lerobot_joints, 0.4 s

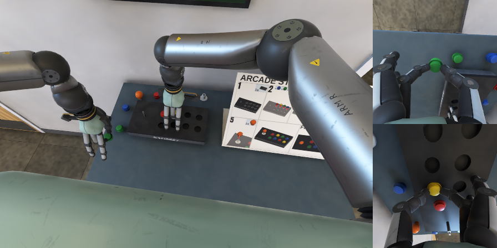R joints 91 -13 -117 63 -65 12 -11, 527 115 860, 1 1 -100, -100 1 -1, 19, tips 0 -19 145, 23 78 145, 0 17 146, -23 78 145. L joints 99 72 -119 127 -72 -10 -37, 368 346 886, 0 0 -100, 100 -1 0, 18, tips 0 20 144, 23 -77 145, 0 -16 146, -23 -84 143. Torso joints 768. Base. Head 8 60. Camera 120 12 1478, 50 7 -87, 14 -99 0
{"right_j1.pos": 90.9, "right_j2.pos": -13.3, "right_j3.pos": -116.5, "right_j4.pos": 63.0, "right_j5.pos": -65.4, "right_j6.pos": 12.2, "right_j7.pos": -10.7, "right_grip.pos": 15, "right_thumb_x.pos": 0.0, "right_thumb_y.pos": -19.2, "right_thumb_z.pos": 145.0, "right_index_x.pos": 23.0, "right_index_y.pos": 78.1, "right_index_z.pos": 145.0, "right_middle_x.pos": 0.0, "right_middle_y.pos": 17.0, "right_middle_z.pos": 145.5, "right_ring_x.pos": -23.0, "right_ring_y.pos": 77.6, "right_ring_z.pos": 145.4, "left_j1.pos": 99.3, "left_j2.pos": 71.7, "left_j3.pos": -119.4, "left_j4.pos": 127.4, "left_j5.pos": -71.7, "left_j6.pos": -9.8, "left_j7.pos": -37.3, "left_grip.pos": 15, "left_thumb_x.pos": 0.0, "left_thumb_y.pos": 19.9, "left_thumb_z.pos": 144.1, "left_index_x.pos": 23.0, "left_index_y.pos": -77.5, "left_index_z.pos": 145.0, "left_middle_x.pos": 0.0, "left_middle_y.pos": -16.2, "left_middle_z.pos": 146.1, "left_ring_x.pos": -23.0, "left_ring_y.pos": -84.5, "left_ring_z.pos": 142.8, "t1.pos": 768.0, "forward.pos": 0.0, "left.pos": 0.0, "turn_left.pos": 0.0, "pan.pos": 8.0, "tilt.pos": 59.9}

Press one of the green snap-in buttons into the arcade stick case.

{"right_j1.pos": 90.2, "right_j2.pos": -13.7, "right_j3.pos": -117.0, "right_j4.pos": 62.0, "right_j5.pos": -65.1, "right_j6.pos": 12.3, "right_j7.pos": -11.2, "right_grip.pos": 3, "right_thumb_x.pos": 0.0, "right_thumb_y.pos": -7.6, "right_thumb_z.pos": 140.8, "right_index_x.pos": 23.0, "right_index_y.pos": 78.6, "right_index_z.pos": 144.3, "right_middle_x.pos": 0.0, "right_middle_y.pos": -2.7, "right_middle_z.pos": 136.8, "right_ring_x.pos": -23.0, "right_ring_y.pos": 77.5, "right_ring_z.pos": 145.5, "left_j1.pos": 99.3, "left_j2.pos": 71.6, "left_j3.pos": -119.4, "left_j4.pos": 127.1, "left_j5.pos": -71.7, "left_j6.pos": -9.6, "left_j7.pos": -37.5, "left_grip.pos": 3, "left_thumb_x.pos": 0.0, "left_thumb_y.pos": 9.5, "left_thumb_z.pos": 140.6, "left_index_x.pos": 23.0, "left_index_y.pos": -77.3, "left_index_z.pos": 145.1, "left_middle_x.pos": 0.0, "left_middle_y.pos": 1.1, "left_middle_z.pos": 139.0, "left_ring_x.pos": -23.0, "left_ring_y.pos": -88.2, "left_ring_z.pos": 140.0, "t1.pos": 767.3, "forward.pos": -0.1, "left.pos": -0.1, "turn_left.pos": 0.0, "pan.pos": 7.9, "tilt.pos": 59.7}
